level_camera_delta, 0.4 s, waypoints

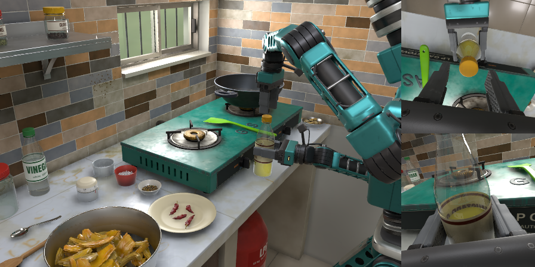R 210 527 1143, -93 0 37, 37 0 93, 63. L 226 381 1137, 0 100 0, -58 0 -82, 56. Camera 1428, 0 39 92, 100 -1 0

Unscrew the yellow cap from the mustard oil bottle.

R500500500500500500497 L500513500500526500500
